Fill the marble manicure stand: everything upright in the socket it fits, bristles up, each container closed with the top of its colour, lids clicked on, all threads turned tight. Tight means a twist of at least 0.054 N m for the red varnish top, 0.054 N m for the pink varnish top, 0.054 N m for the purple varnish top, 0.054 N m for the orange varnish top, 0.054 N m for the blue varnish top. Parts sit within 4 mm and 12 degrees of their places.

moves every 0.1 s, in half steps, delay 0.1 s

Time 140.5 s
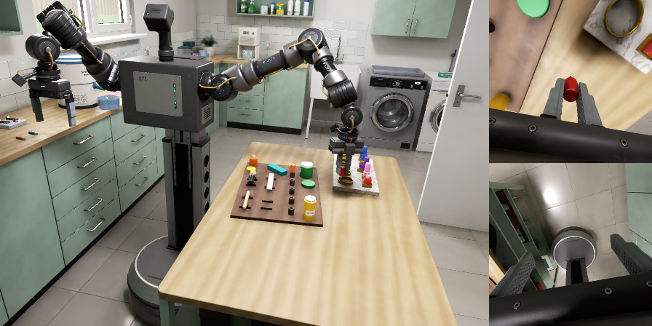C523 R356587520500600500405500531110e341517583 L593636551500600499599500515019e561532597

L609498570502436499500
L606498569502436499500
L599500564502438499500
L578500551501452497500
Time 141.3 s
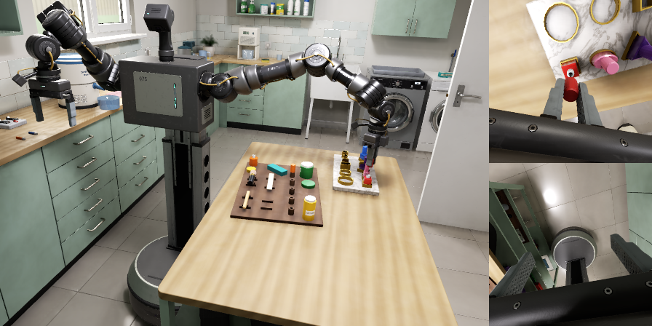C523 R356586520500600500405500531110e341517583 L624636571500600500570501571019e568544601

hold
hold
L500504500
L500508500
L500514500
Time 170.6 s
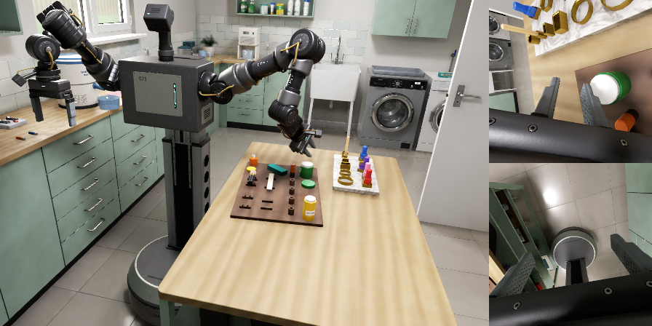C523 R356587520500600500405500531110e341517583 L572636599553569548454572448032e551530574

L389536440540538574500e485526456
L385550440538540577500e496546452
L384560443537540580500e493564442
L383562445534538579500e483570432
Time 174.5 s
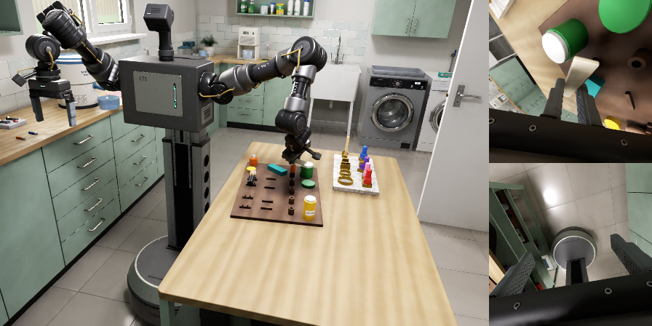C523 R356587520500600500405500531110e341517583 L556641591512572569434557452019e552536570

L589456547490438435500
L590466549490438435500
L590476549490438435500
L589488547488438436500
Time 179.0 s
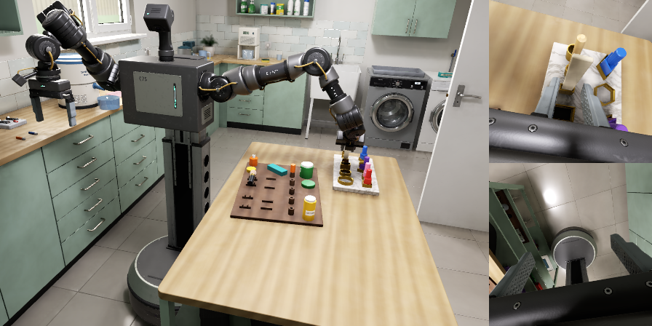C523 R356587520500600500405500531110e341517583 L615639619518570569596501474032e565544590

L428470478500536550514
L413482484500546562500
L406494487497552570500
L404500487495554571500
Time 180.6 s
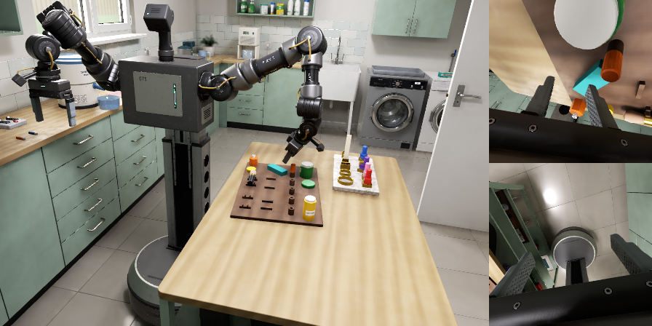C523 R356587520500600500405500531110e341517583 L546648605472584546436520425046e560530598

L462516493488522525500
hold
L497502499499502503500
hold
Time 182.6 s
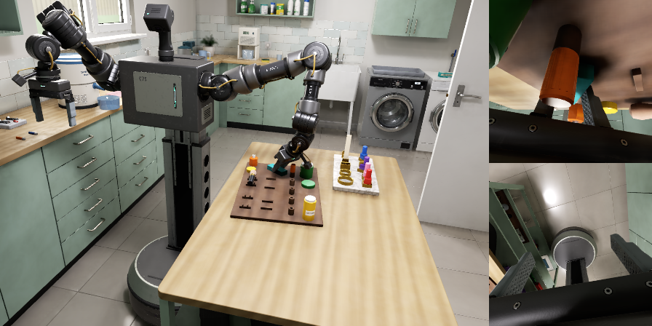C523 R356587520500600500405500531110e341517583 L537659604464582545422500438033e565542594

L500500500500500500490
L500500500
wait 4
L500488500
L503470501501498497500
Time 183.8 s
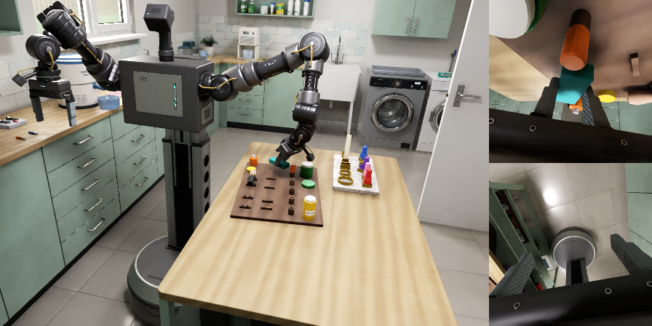C523 R356587520500600500405500531110e341517583 L540649604466582546425505434033e561532598

L566432507527460458500
L582466508531452449500
L592490509534446441500
L594498510533444436500
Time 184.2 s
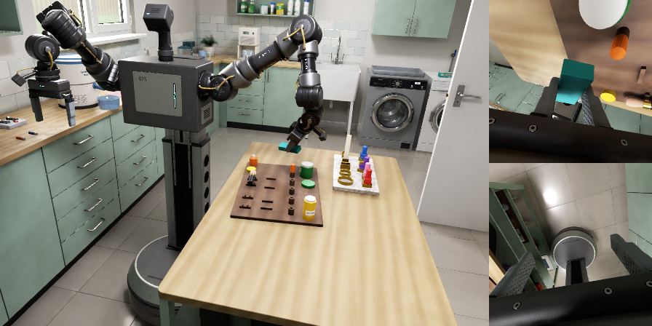C523 R356587520500600500405500531110e341517583 L551634606475582552449534421033e554520598

L594498510530446434500
L593498511526446431500
L594498513523448430500
L594498513520448428500
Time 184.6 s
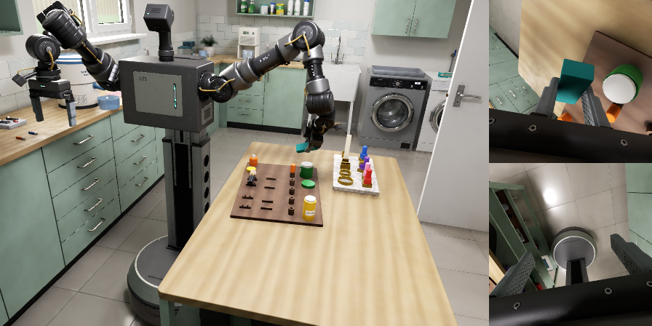C523 R356587520500600500405500531110e341517583 L568634607487579561494560420033e555525590

L594498510519450426500
L594498510516452425500
L594502510513454424500
L594506510510454422500
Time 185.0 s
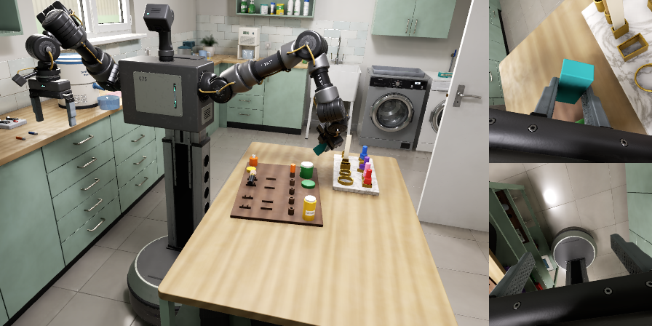C523 R356587520500600500405500531110e341517583 L588633609503571570556557440033e558532584

L592516509508456423500
L587526509506460424500e518578467
L571528509504470436500e512568468
L551522506505480454500e507556476
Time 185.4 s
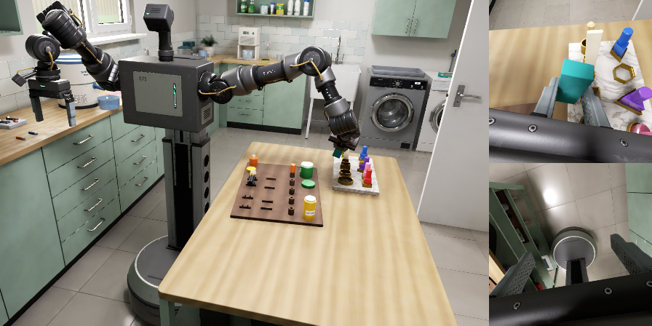C523 R356586520500600500405500531110e341517583 L606636611515562577592520466033e562545579

L527510503501490477500e503528489
hold
L501498502499500498500
hold
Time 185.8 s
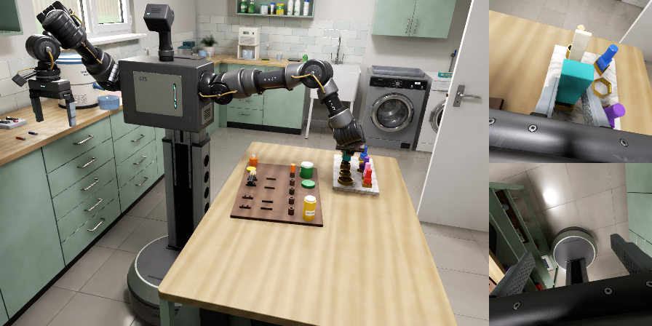C523 R356587520500600500405500531110e341517583 L613638612520557579597500475033e562552576

hold
L500506500
L500510500
L498514501
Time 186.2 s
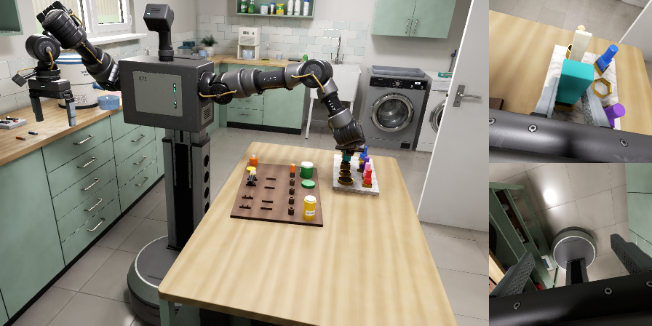C523 R356587520500600500405500531110e341517583 L613638612520557579597500475033e562552576

L498518501
L499524503
L501528502
L500530500
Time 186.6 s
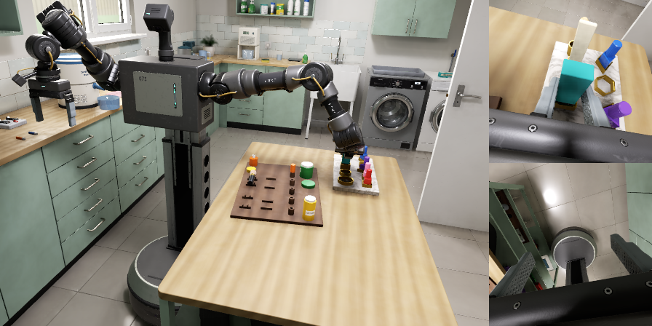C523 R356587520500600500405500531110e341517583 L613642612520557579597500475033e563556576

L500528500
L498520501
L500512500
hold
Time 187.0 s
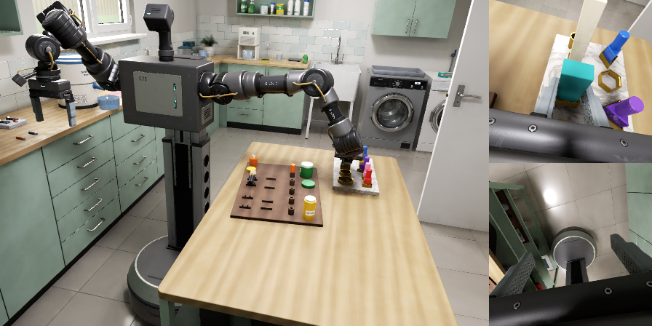C523 R356587520500600500405500531110e341517583 L613648612520557579597500475033e565561577

L500502500
hold
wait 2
L498500501500500500513
hold
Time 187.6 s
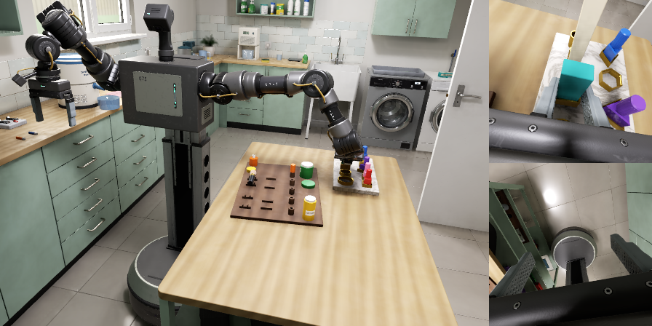C523 R356587520500600500405500531110e341517583 L613648612520557579597500475033e565561577

hold
hold
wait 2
L498496496
L496488489
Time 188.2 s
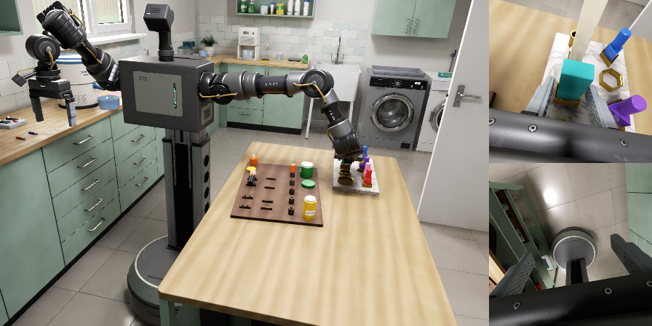C523 R356587520500600500405500531110e341517583 L613649612520557579597500475046e565561577

L493476474e485480476
L488464461498500501500e473466460
L476456440492502502500e467446461
L459456422485502506500e470434478
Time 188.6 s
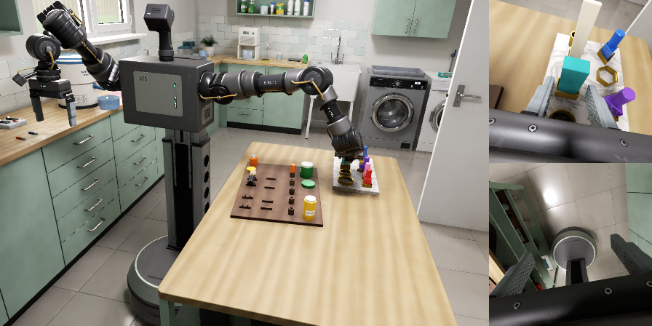C523 R356586520500600500405500531110e341517583 L611644607520558579597500475046e562558573

L446462406477502508506e473428492
L438474399472502511500e476434502
L434488392468502513500
L431498387468504513500
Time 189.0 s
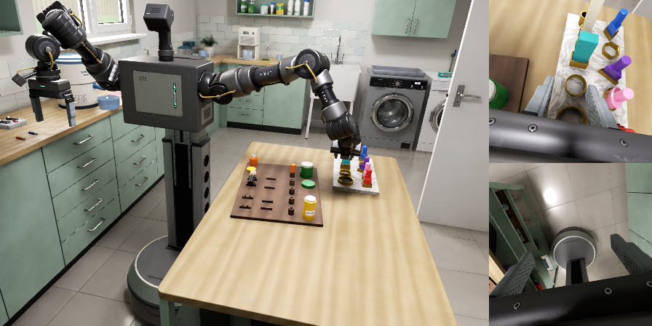C523 R356587520500600500405500531110e341517583 L601637588518571568596502473052e557545570

L430504385468504513500
L430506385468504513500
L430506385466504512500
L429504386466504512500
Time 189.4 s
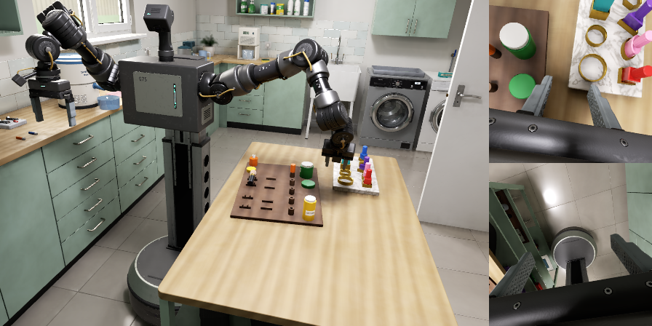C523 R356587520500600500405500531110e341517583 L587638565514585551595503469052e554538572

L430504385466504512500e498492501
L429504384467504511500
L429504384467506511500
L429504384467506511500
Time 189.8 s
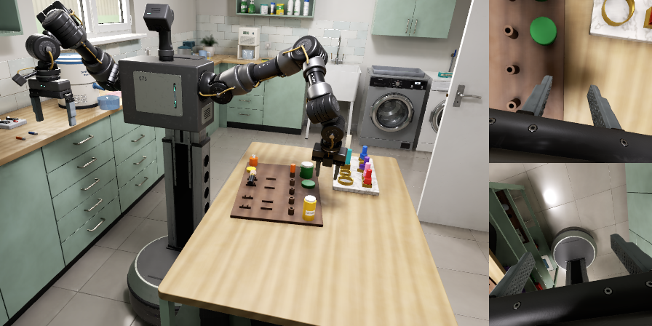C523 R356586520500600500405500531110e341517583 L573638543508595531594503466052e554536572

L430504385466506512500
L431502387465504510500
L441502400470504507500
L456500424478504505500
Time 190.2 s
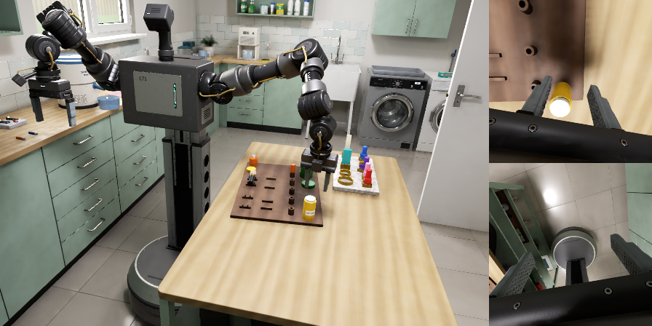C523 R356587520500600500405500531110e341517583 L560639521502600508592501461052e554539570

L472502454487502505500
L488500479
hold
hold
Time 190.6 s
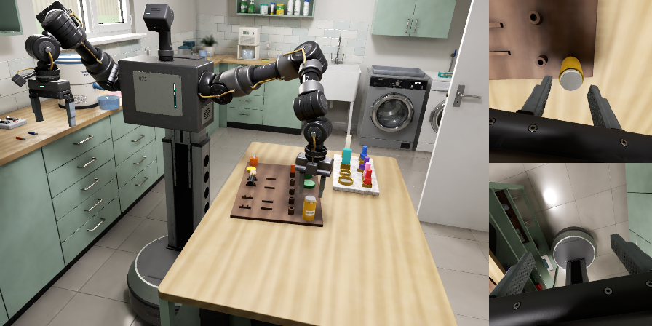C523 R356587520500600500405500531110e341517583 L555639512500600501592500460052e554540568

hold
L498508501
L500518500500498500500
L501532502500496500500
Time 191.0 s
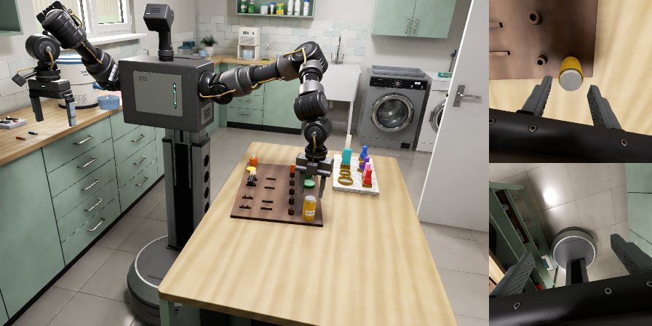C523 R356587520500600500405500531110e341517583 L555640512500600501592500460052e554541568

L503542501
L501548502
L500542500
L500530500
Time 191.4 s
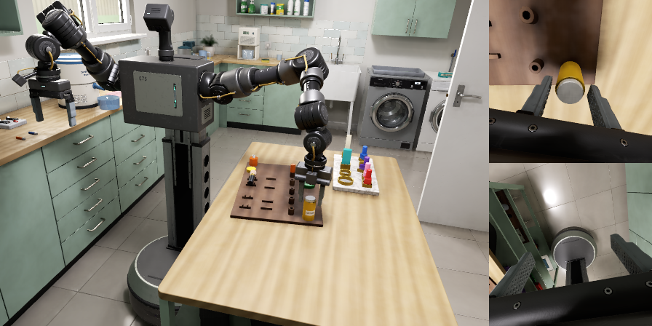C523 R356586520500600500405500531110e341517583 L555648512500600501592500462052e555545566

L500516500
L500506500
hold
hold
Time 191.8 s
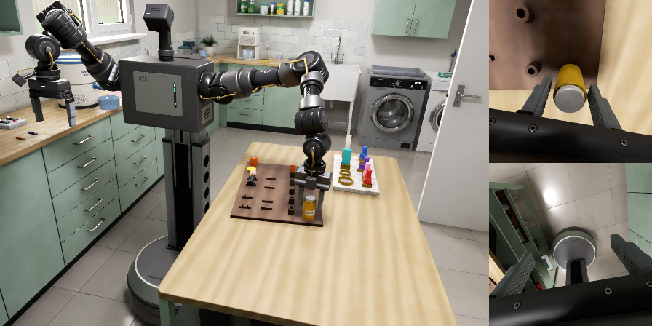C523 R356587520500600500405500531110e341517583 L555651512500600501592500462052e555548565

L500500500499500498460
L500500500499500498460
L498498501500500500460
L498498501500500500460
hold
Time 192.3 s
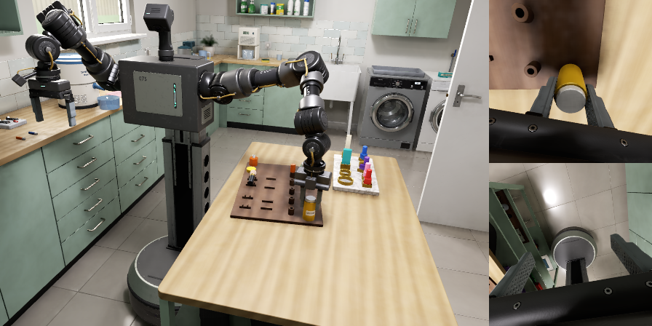C523 R356587520500600500405500531110e341517583 L555651512500600500592500462039e555548566

hold
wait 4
L501490502
L504478507
L515462524e511476533
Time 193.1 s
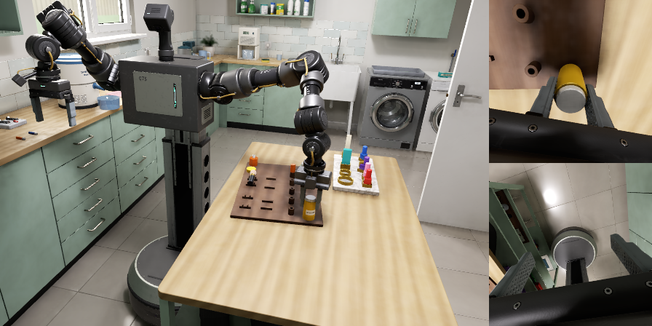C523 R356587520500600500405500531110e341517583 L555650512501600500592499462039e555548566

L528454546500502500500e520472553
L547460573e530474575
L559474595501504502500e530472588
L568488607501504502500e524468590
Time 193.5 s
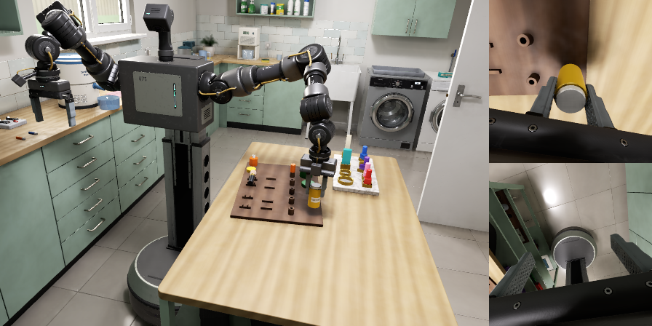C523 R356587520500600500405500531110e341517583 L562643523500600500592499461039e559543575

L569496610502504499500e515464585
L569498610502504499500e508464578
L569498610502504499500e504466573
L569498610500506500500e499468569
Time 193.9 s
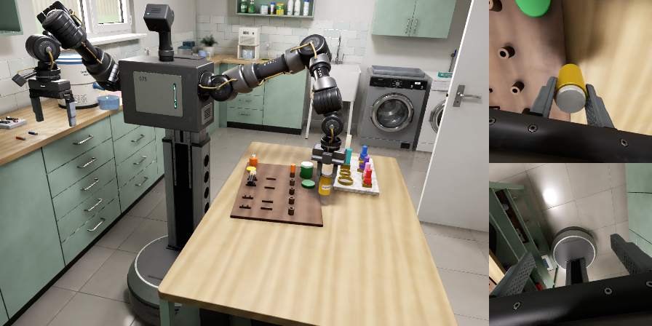C523 R356587520500600500405500531110e341517583 L575642544500600500591500458039e563537592

L570500612
L569500610500504500500
L568498608502504499500
L569498610502506499500
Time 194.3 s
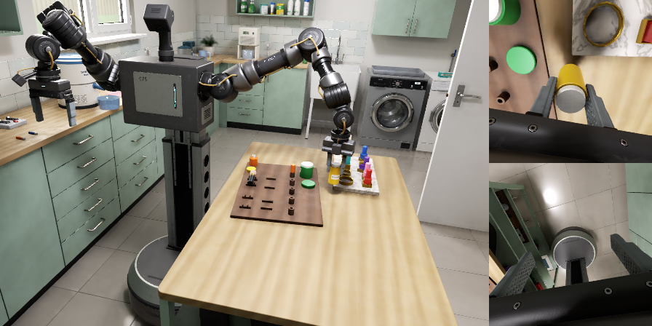C523 R356586520500600500405500531110e341517583 L589642565500600500589500455039e562531606

L569498610
L567498609500504500500
L563498602500504500500
L551498581
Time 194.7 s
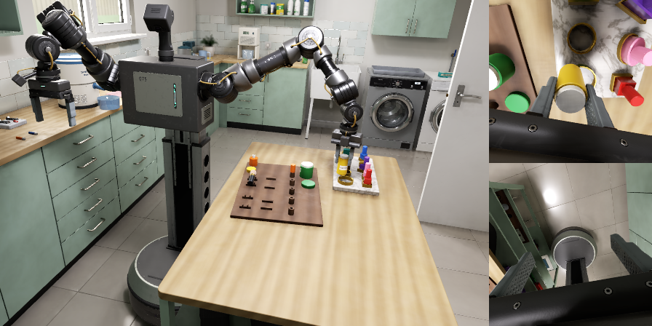C523 R356587520500600500405500531110e341517583 L603642587500600500588500452039e562530616

L535498556502502499500
L518498529
hold
hold
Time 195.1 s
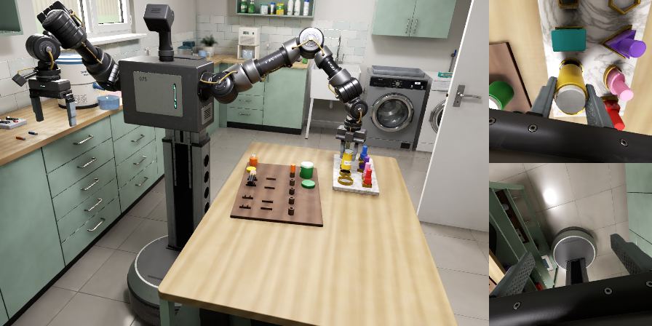C523 R356586520500600500405500531110e341517583 L609642597500600500587500451039e563531620

hold
hold
L499504498
L499510498
L499516498499500498500
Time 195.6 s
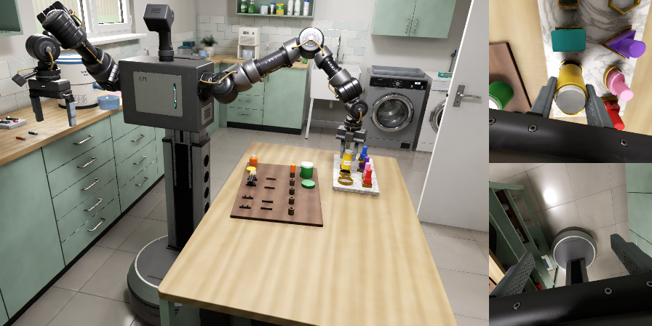C523 R356586520500600500405500531110e341517583 L609642597500600501587500451039e563531620

L500520500
L500524500
L500524500
L500520500
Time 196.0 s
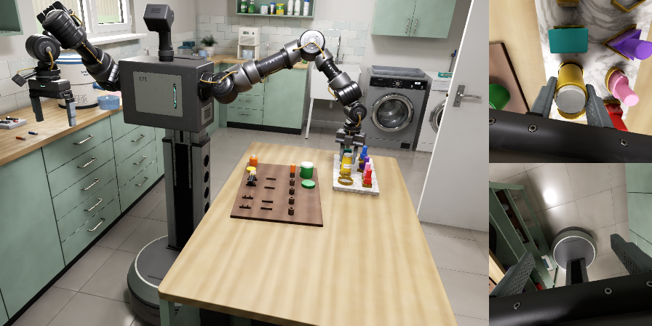C523 R356587520500600500405500531110e341517583 L609646597500600500587500451039e564534620

L500512500
hold
hold
L498500501500500500513
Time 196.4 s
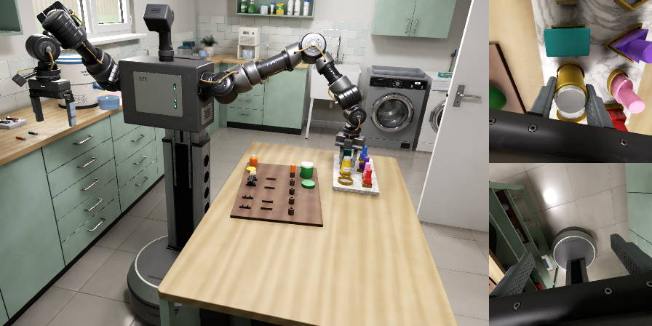C523 R356587520500600500405500531110e341517583 L609649596500600500587500451039e565536620

hold
hold
L500500500
L500498500
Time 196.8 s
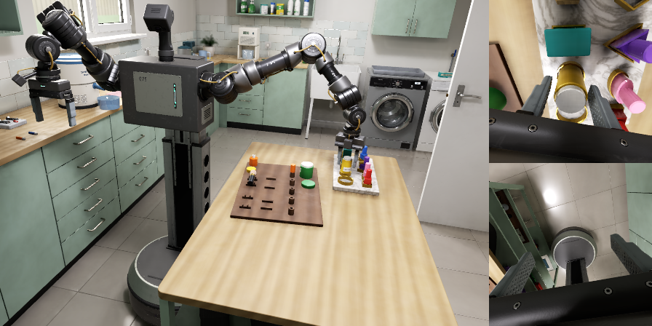C523 R356587520500600500405500531110e341517583 L609649596500600500587500451052e565536620

L500488500
L500474500
L498452501
L493438499500502500500
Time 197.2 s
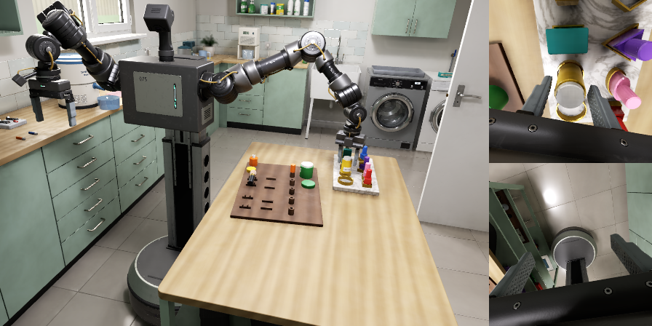C523 R356587520500600500405500531110e341517583 L609646596500600500587500451052e564534620

L475436500500504500500
L453446498500506500514
L430466497500510500500
L413486495500514500500
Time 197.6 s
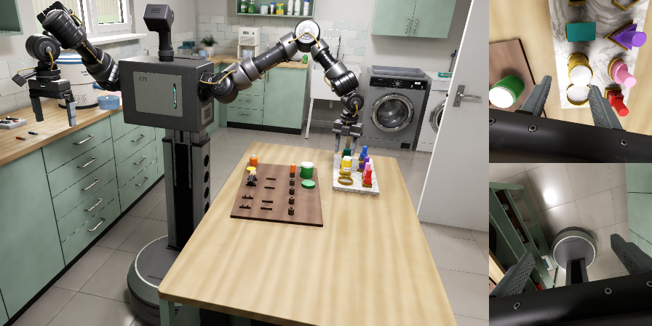C523 R356587520500600500405500531110e341517583 L603634596501600500586499448061e559525622

L401506495499516503500
L396520493499516503500
L391536493499516503500e493490504
L391546493500516500500
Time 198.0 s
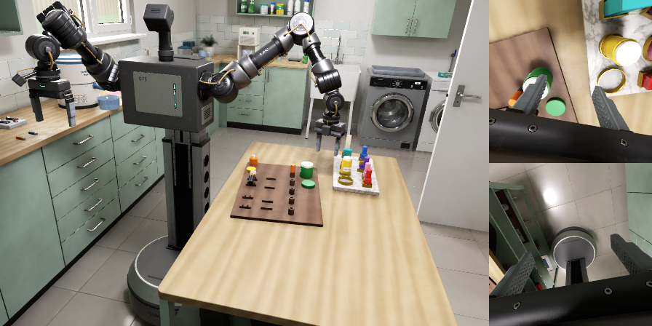C523 R356587520500600500405500531110e341517583 L583636595500600500580500439066e554519626

L413542495500512500500
L439530497500510500500
L468516499
hold
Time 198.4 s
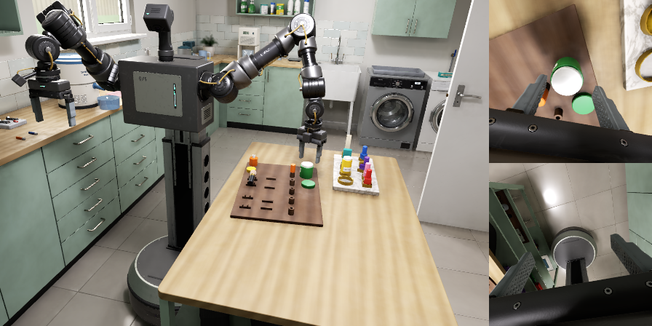C523 R356587520500600500405500531110e341517583 L568644594501600500574500433066e555520625

hold
hold
L500506500
L500514500
L502530499
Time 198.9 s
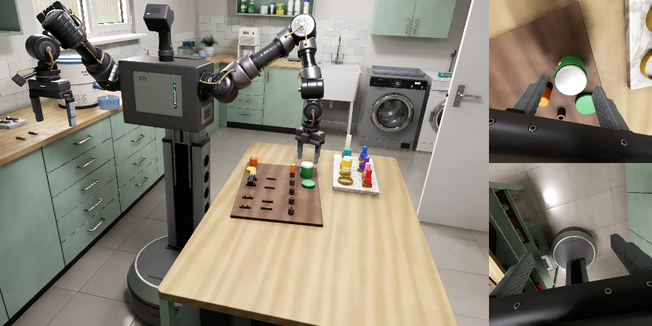C523 R356587520500600500405500531110e341517583 L567644594501600500574500433066e556520624

L502540499
L502544499
L498538501
L498526501
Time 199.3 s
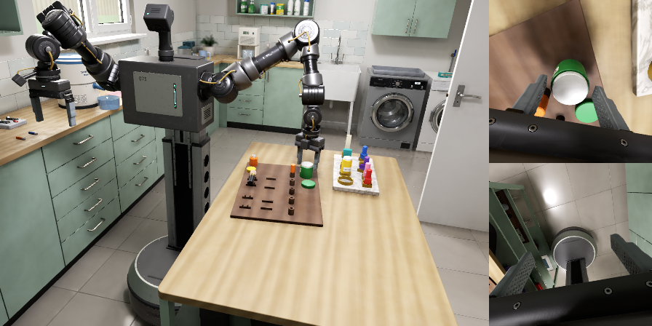C523 R356587520500600500405500531110e341517583 L567651594500600500574500433066e559526622

L498514501
L500506500
hold
hold
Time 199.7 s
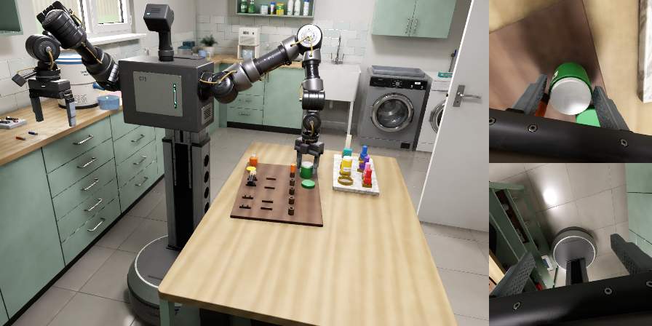C523 R356587520500600500405500531110e341517583 L567655594500600500574500433066e561529621

L500500500500500500460
L500500500500500500460
L500500500500500500460
L500500500500500500490
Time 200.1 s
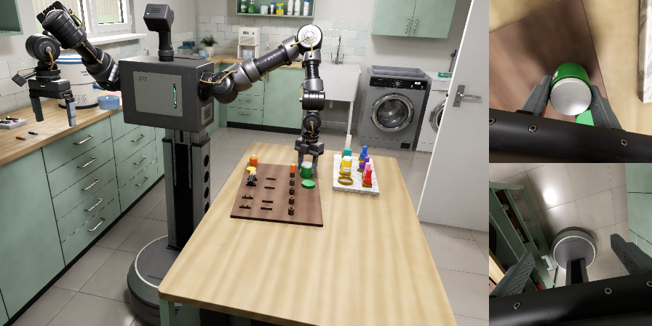C523 R356587520500600500405500531110e341517583 L567655594500600500574500433052e561529621

L498500501500500500490
L498500501500500500490
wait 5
L502490499
L506480499
L521466493
L537460484500502500500
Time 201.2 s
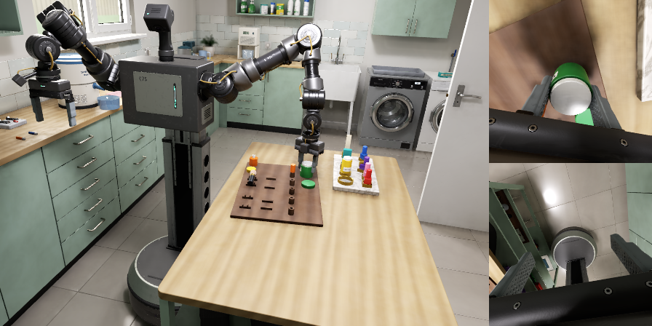C523 R356587520500600500405500531110e341517583 L568654594500600500574500433052e561528622

L564460472
L583472464500504500500
L596486459
L600494457500504500500
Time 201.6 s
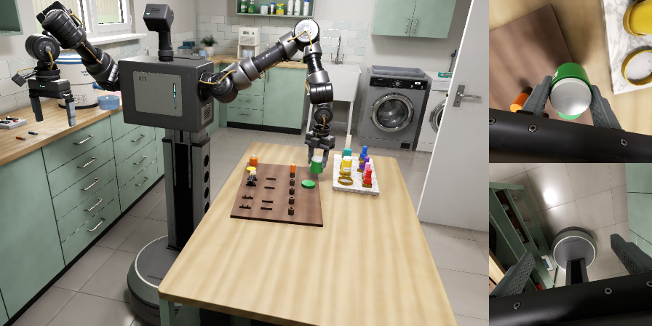C523 R356587520500600500405500531110e341517583 L579646589500600500573500432052e559525620

L597498456
L590498460499502498500
L571500471499502498500
L548498480
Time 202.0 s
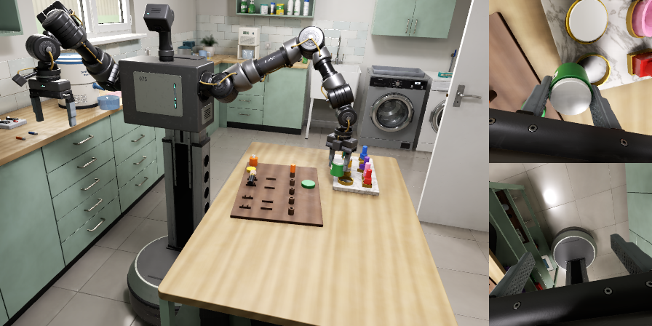C523 R356586520500600500405500531110e341517583 L598646581500600500572501431052e563531612

L524498489
L509498495
L500500500
hold
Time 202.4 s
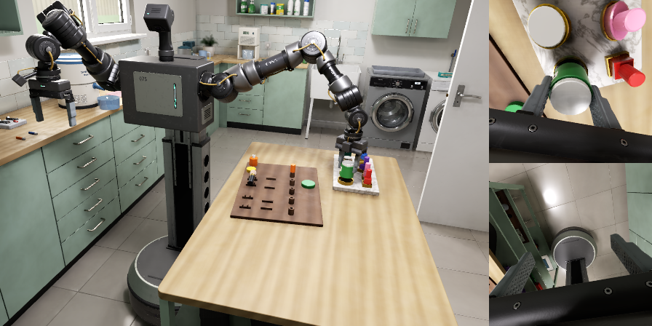C523 R356587520500600500405500531110e341517583 L604646578500600500571500430052e564534609

hold
L500502500
L500508500
L500516500
L500520500
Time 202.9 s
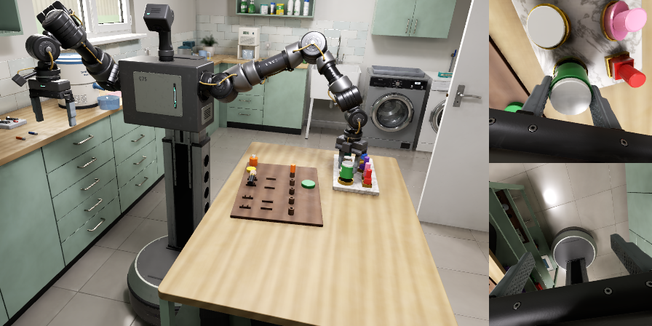C523 R356587520500600500405500531110e341517583 L604647578500600500571500430052e564534609

L500524500
L498524501
L498520501
L500512500
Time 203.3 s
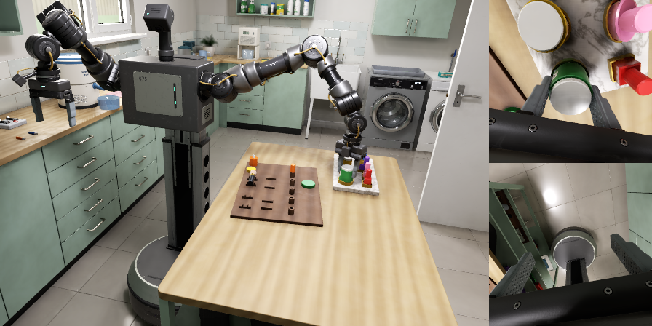C523 R356587520500600500405500531110e341517583 L604651578500600500571500430052e566538608

L500506500
hold
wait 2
L498500501500500500514
hold
